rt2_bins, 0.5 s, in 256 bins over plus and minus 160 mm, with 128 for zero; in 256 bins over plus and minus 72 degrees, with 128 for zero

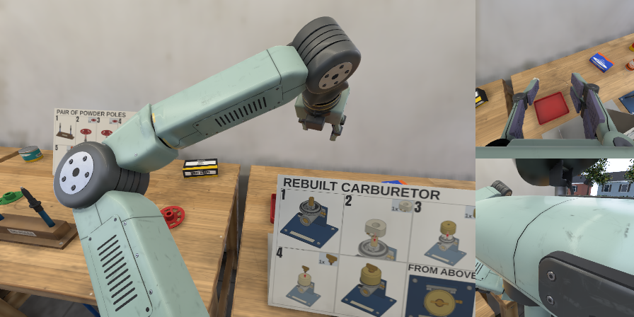R 697 -170 332, 66 -34 -67, -46 -89 0, 58. Base. Head 4 32. Camera 245 6 514, 85 6 -53, 7 -100 0

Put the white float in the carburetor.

0 186 136 76 138 145 124 133 128 128 128 128 128
